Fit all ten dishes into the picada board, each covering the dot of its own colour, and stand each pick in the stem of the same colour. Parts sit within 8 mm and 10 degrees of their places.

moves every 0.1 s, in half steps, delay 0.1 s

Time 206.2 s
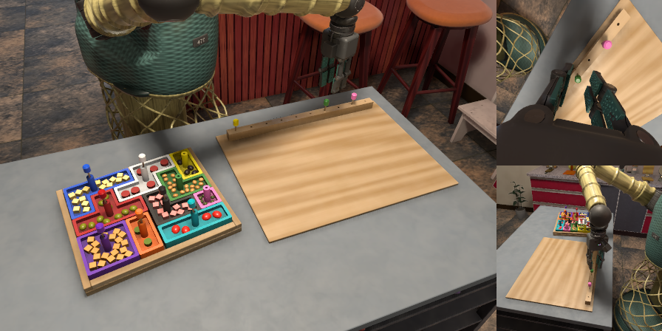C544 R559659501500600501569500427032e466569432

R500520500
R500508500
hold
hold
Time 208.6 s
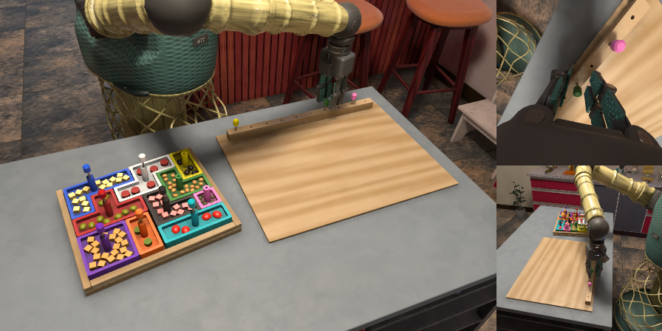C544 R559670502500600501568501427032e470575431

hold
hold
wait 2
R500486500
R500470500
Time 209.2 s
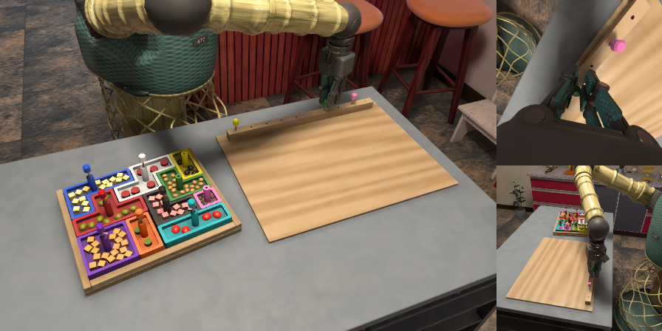C544 R559670502500600501568501427014e470575431

R498446501
R497430499e479470502
R490430491e470474495
R477440479e458476487
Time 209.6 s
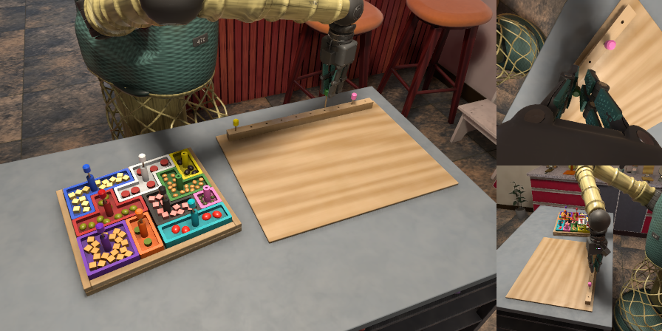C544 R559660501501600501568500427014e467570432

R454450460500502500500e436478476
R434460442e414484463
R417470428500504500500e396492455
R407480419499506503500e385500454
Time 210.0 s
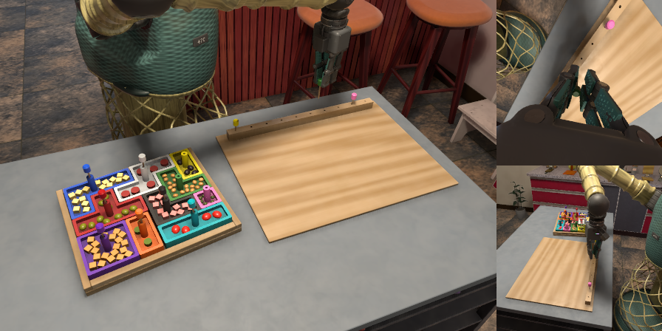C544 R550649493501600501567500426014e453565426

R401488415499506503500e376508455
R399494413499508503500e373514458
R398498412499508503500e371518463
R400500413499506503500e370522470
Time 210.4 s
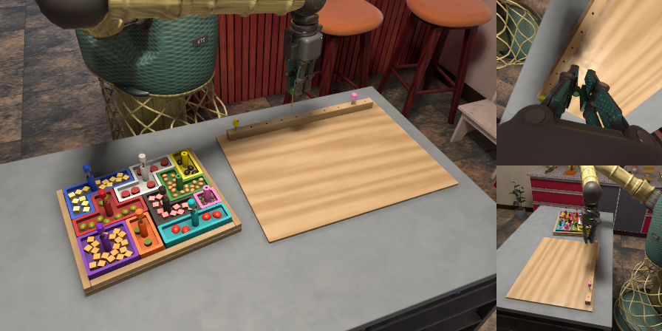C544 R530646476501600501564500423014e427567416

R400502413499506503500e370530477
R400500413499506503500e368536482
R398500412499508503500e368540488
R399502413499508503500e371544496
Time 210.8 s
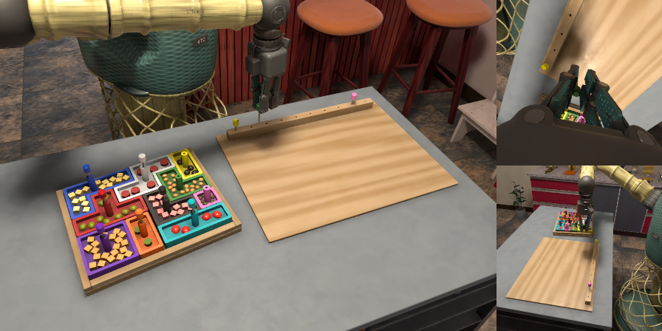C544 R508646457501600501560500420014e398573411

R400502413499506503500e371548502
R400504413497506503500e378554508
R400504413497506503500e380558513
R404508416499506503500e389558519
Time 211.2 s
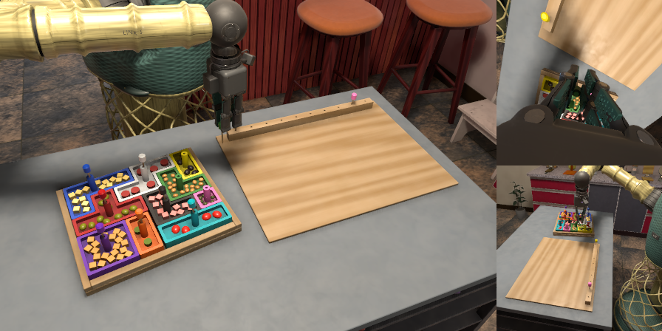C544 R487646438500600501556501417014e370584411

R417512428e409552519
R434516442e431548517
R457518461
R476518477
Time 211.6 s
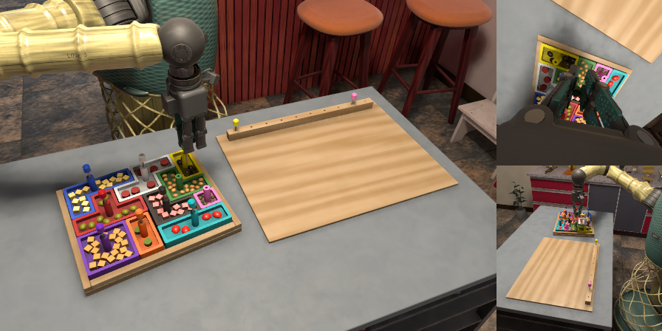C544 R469649423500600501554501416014e350596414

R492512490498500501500
R497506497
hold
hold
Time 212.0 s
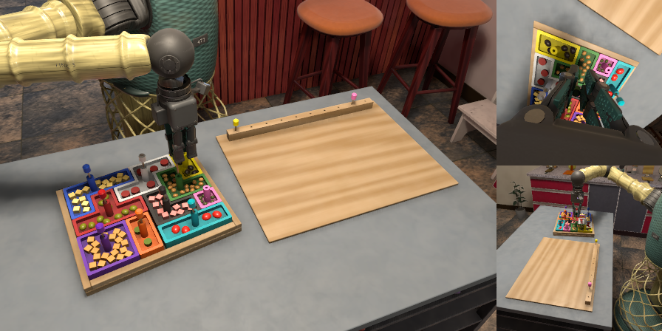C544 R465652420499600500554501416014e346599415

R503500501
hold
hold
hold
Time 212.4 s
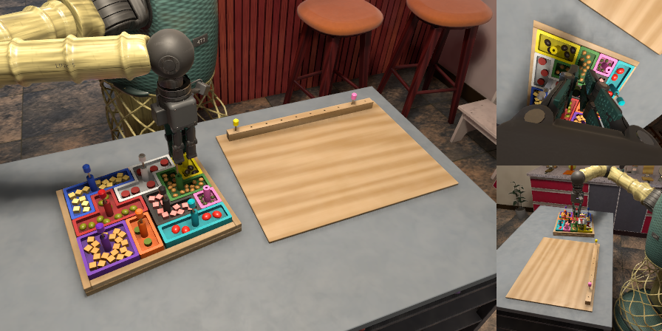C544 R465652420500600500554501416014e346599415

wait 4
R501502502503500501500
R502504499
R502508499
R501510502
R499510503
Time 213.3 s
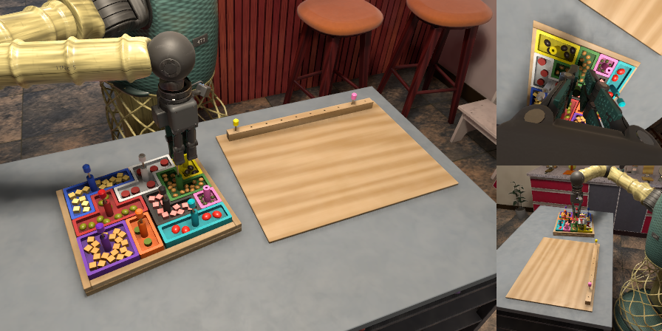C544 R466653420499600502554502416014e347599415

R501508502
R501510502
R501510502
R500510500
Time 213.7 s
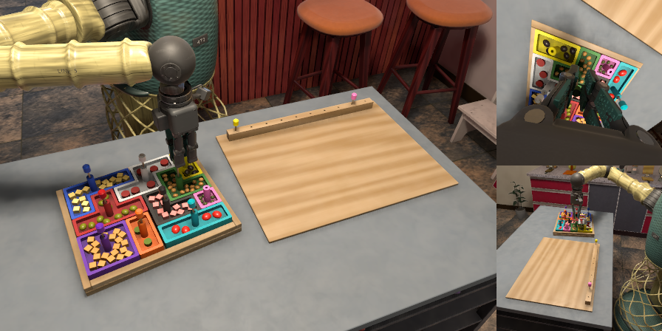C544 R466655420499600502554502416014e346600415

R500508500
R501508502
R501510502
R501510502
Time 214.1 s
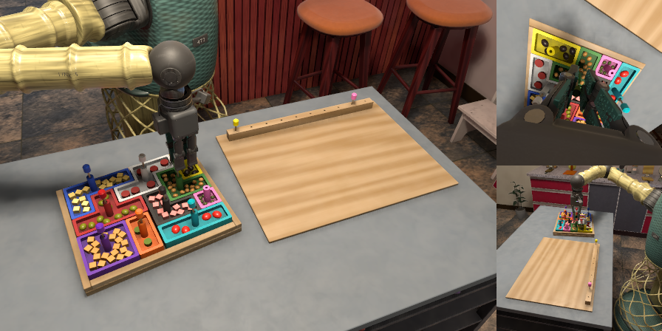C544 R465657420499600502554502416014e346600415

R500508500
R500506500
R501504502
hold
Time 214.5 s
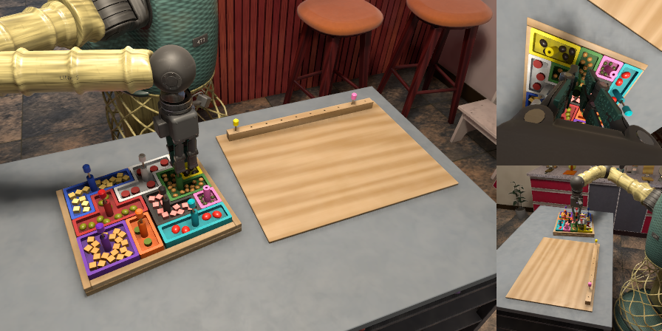C544 R465659420499600502554502416014e346601415

hold
hold
R500500500500500500518
hold
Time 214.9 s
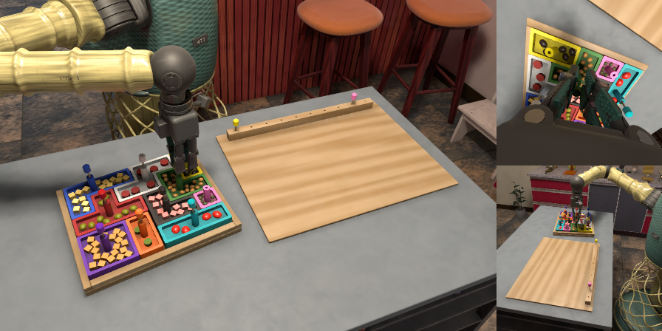C544 R465659420499600502554502416014e346601415

hold
hold
hold
hold
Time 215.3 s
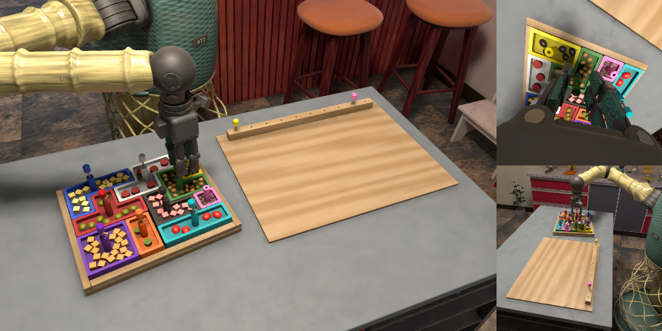C544 R465660420499600502554502416032e346601415

R501488502
R503476503
R519476514
R538482530
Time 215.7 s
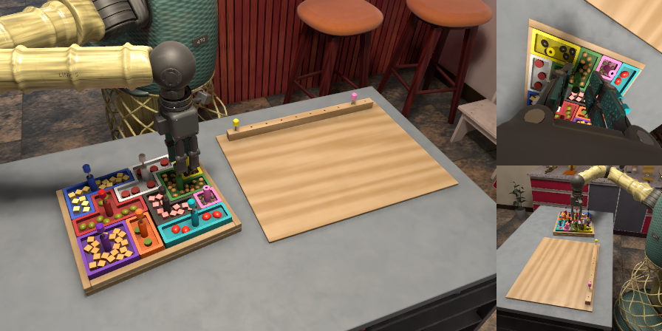C544 R466657420499600502554502416032e346600415

R565488549e567462480
R586490565e594450476
R602496578e615442476
R609496584501500497500e626440482
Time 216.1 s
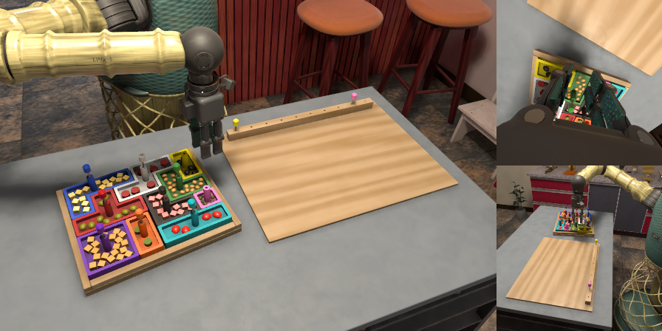C544 R481654431499600501554502416032e360592411

R610498585e631446489
R610498585e636450495
R610500585e638458501
R610498587e639462509
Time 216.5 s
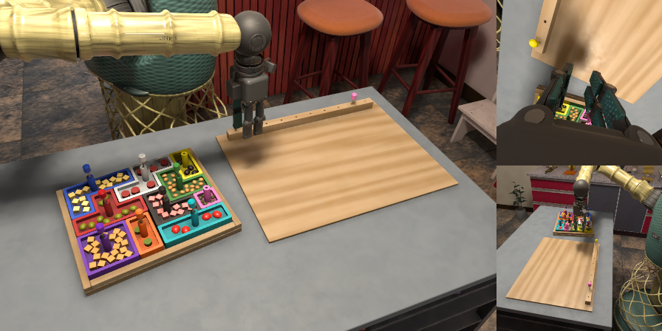C544 R504654449499600501554502416032e389579409

R610500585e638468516
R610500585e636472523
R610500585e633474531
R611498585500498496500e631480538
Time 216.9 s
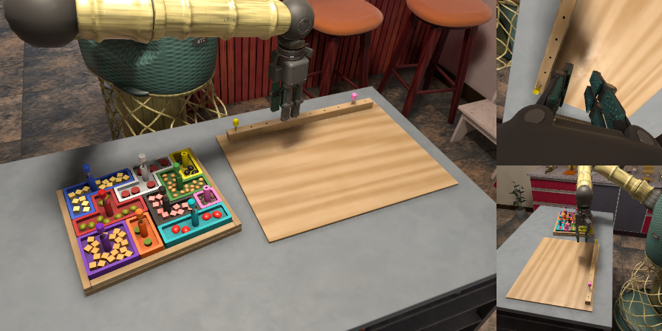C544 R527654467499600501554502416032e419572412

R611498585e629486543
R609500584e625492549
R610502585e623496554
R609504584e618502558
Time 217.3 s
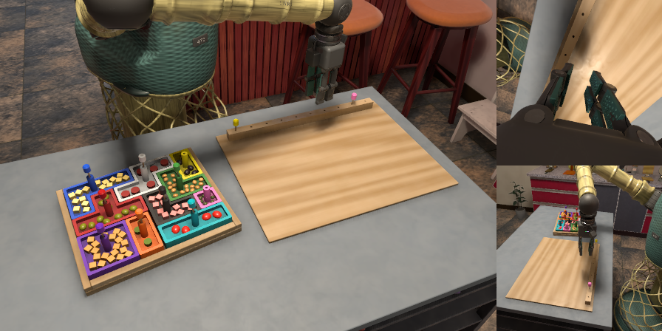C544 R550654485500600501554501416032e447568422

R609508584e616506564
R605514581e610512566
R590522569e592518558
R572526555e573520548
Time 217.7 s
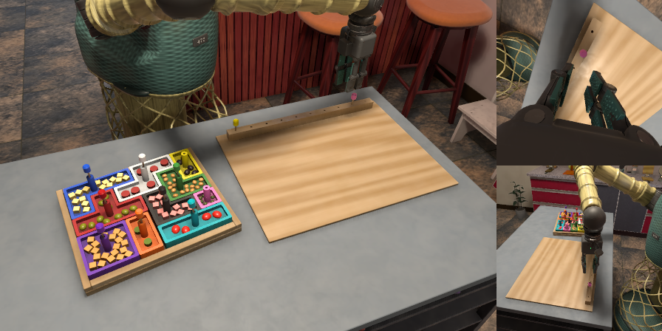C544 R572656502500600501554501416032e473569436

R546530533e549520530
R526526516e525516514
R510518504e510510504
R503508501499500498500e502504499
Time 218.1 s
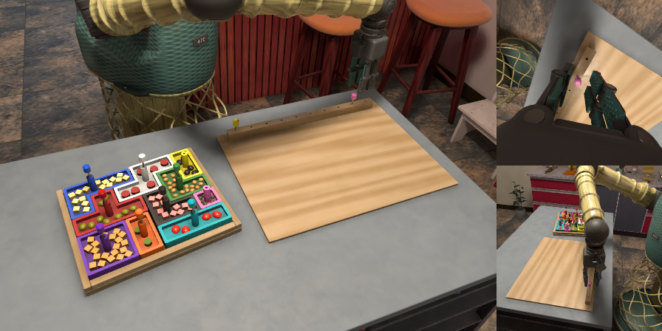C544 R581662509500600501554501416032e484573444

R500502500
hold
hold
hold
hold
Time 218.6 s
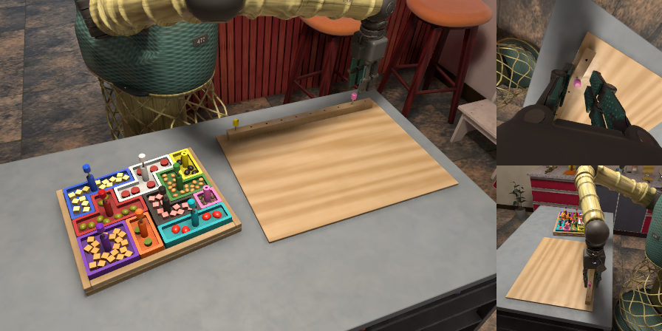C544 R581663509501600501554500416032e485574444

R499500498
hold
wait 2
R501510502
R500522500
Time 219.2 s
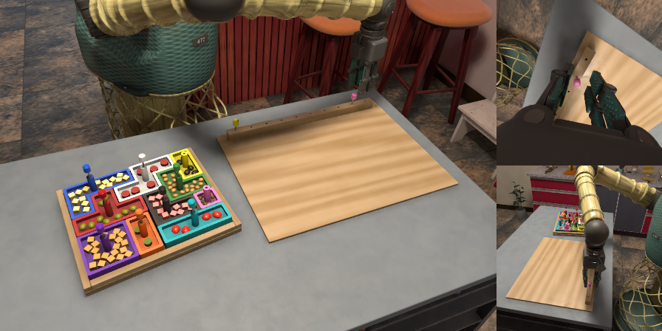C544 R581663509501600501554500416032e485574443

R498530501
R499528503
R499520503
R500510500
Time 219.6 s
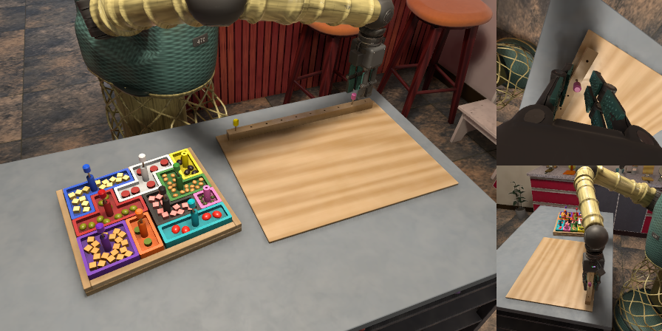C544 R581668509501600501554500416032e486576444

hold
R500500500
hold
hold
R500500500500500500474
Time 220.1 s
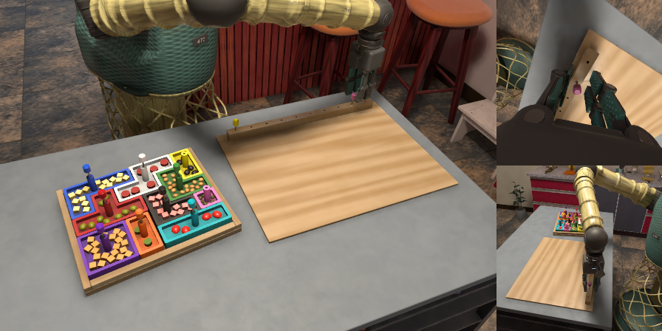C544 R581670509501600501554500416032e486576444

Re499506496
hold
hold
hold
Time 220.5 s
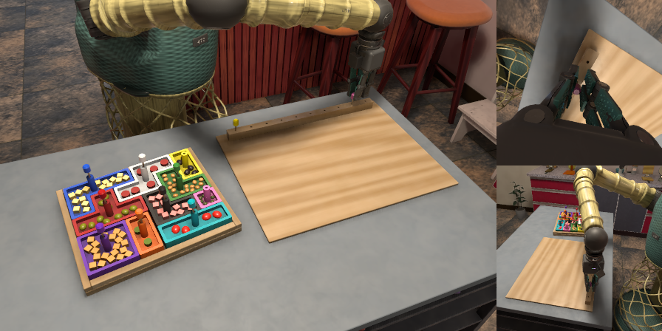C544 R581670509501600501554500416014e486577443

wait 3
R501486502
R500470500
R500446500e490478502
R497430499e483472500
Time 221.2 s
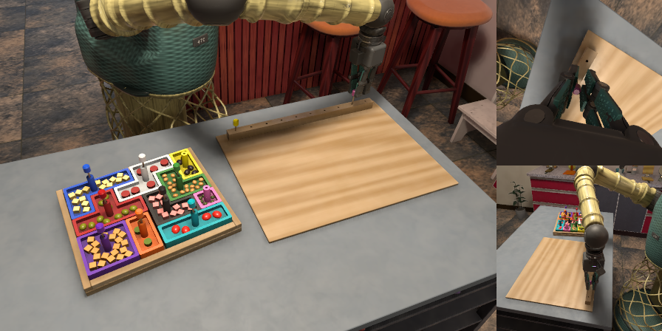C544 R581665509501600501554500416014e485575444

R489430489e474468495
R473440474e461470483
R450450451500502500500e438474462
R431460429e416480447
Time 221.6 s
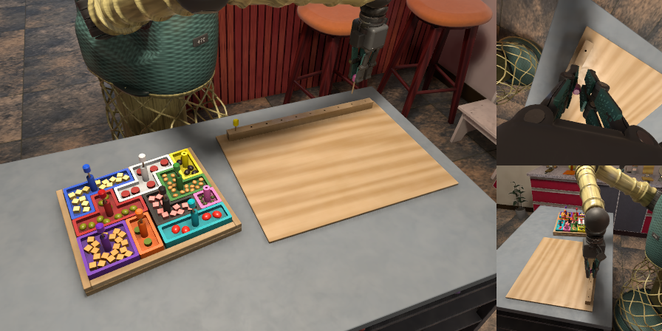C544 R577651505501600501554500416014e480569442

R416472415501504502500e403486440
R410484409499506503500e396492438
R407492408499506503500e390496441
R407496408499506503500e390502445
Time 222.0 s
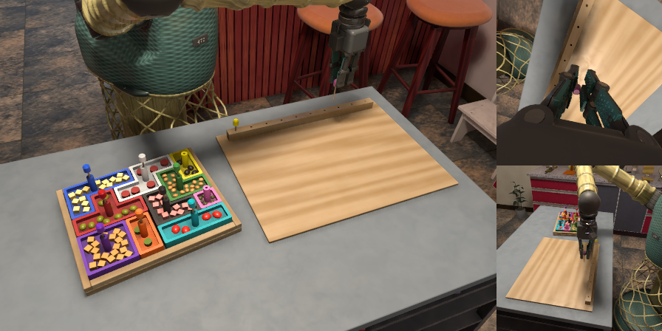C544 R559646487502600501551500414014e460566429

R406500406499506503500e387508448
R406500404499506503500e385512454
R406500406499506503500e383514461
R405500409499506503500e383518465
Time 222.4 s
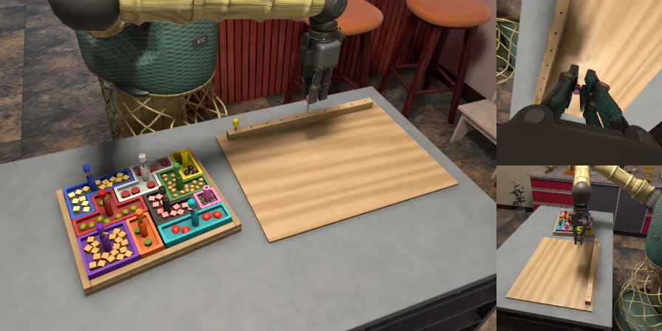C544 R540646467501600500548500412014e435567418

R405502407499506503500e380522470
R406500404499506503500e383526476
R406502406499506503500e383528482
R406500406499506503500e383532487
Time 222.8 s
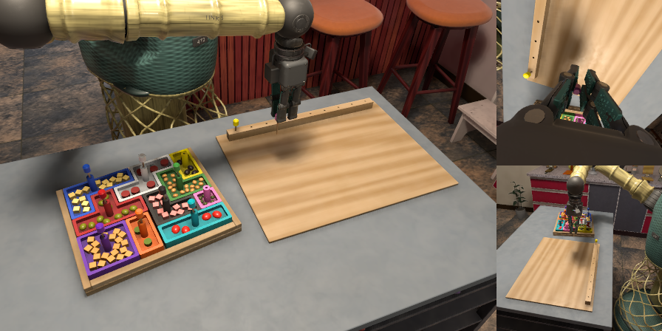C544 R519646447501600500544500410014e409572411

R407502408499506503500e387536491
R406502406499506503500e389538497
R407506408499506503500e393540502
R411510411e401542505
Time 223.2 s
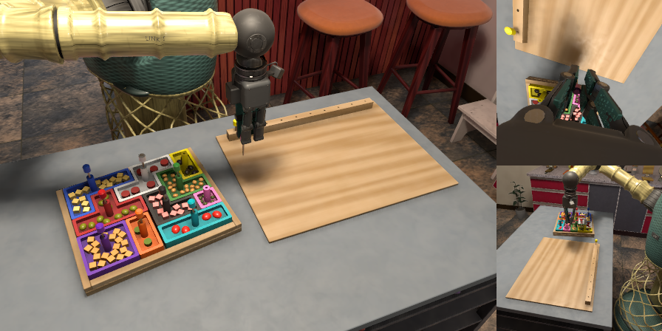C544 R499646428500600501540500408014e384580409

R425514425e419538507
R439516438499502503500e438536506
R462518459e463522504
R478516478e479514502
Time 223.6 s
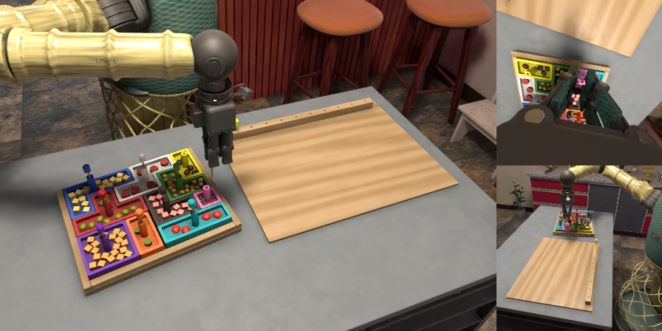C544 R484649413499600501538501408014e366588410

R492512490
R497508497
hold
hold
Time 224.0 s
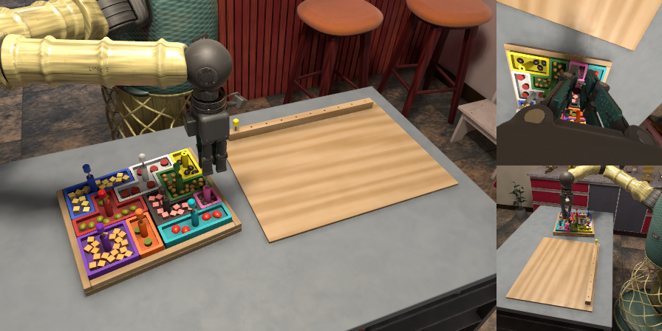C544 R482652410499600500538501408014e363591411

hold
hold
hold
R503498503
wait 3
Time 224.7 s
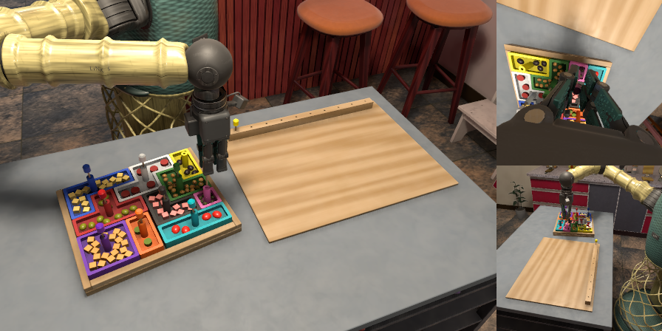C544 R483652411499600500538501408014e364590411

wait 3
R501500502
R498504501
R498508501498500501500
R500508500
R501508502
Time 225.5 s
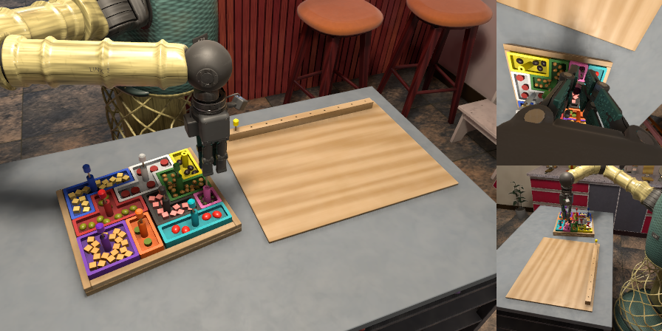C544 R482653411499600500538500408014e363591410

R501510502
R500510500
R500510500
R500510500
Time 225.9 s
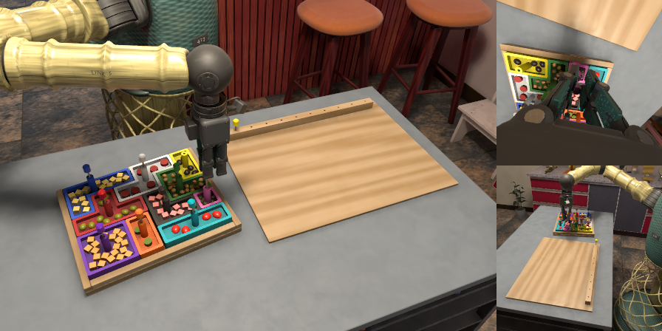C544 R482655411498600499538500408014e364591410

R501508502
R503508501
R503510501
R501510502
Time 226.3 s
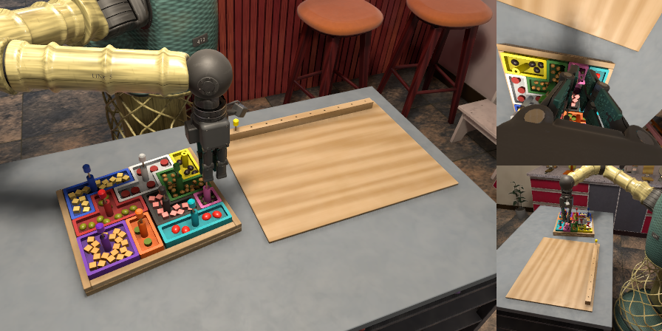C544 R483657411499600499538500408014e364592410

R499510503
R501508502
R500506500
R500504500
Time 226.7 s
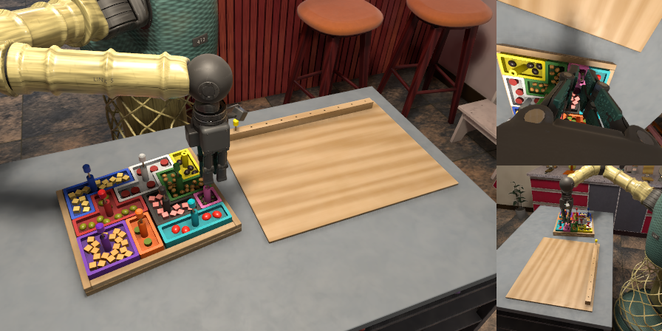C544 R483659411499600499538500408014e364592410

hold
hold
R501502502500500500518
hold
hold
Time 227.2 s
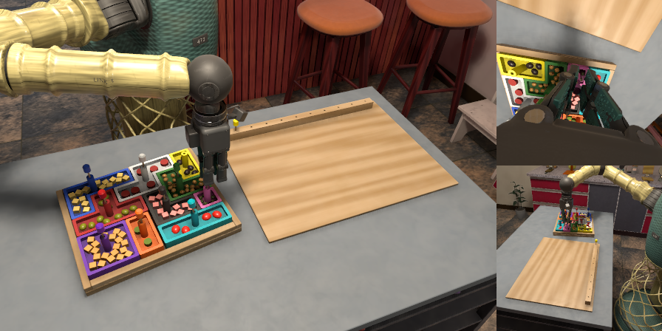C544 R483659411499600499538500408016e364592410

hold
hold
hold
R500486500
R501472502
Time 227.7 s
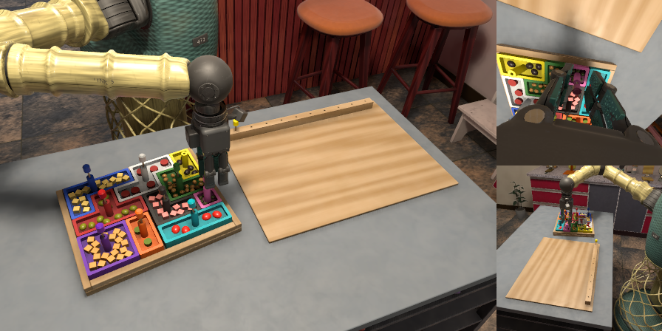C544 R483660411499600499538500408032e364592410

R502450510
R506438519e501484504
R509450539
R514472561
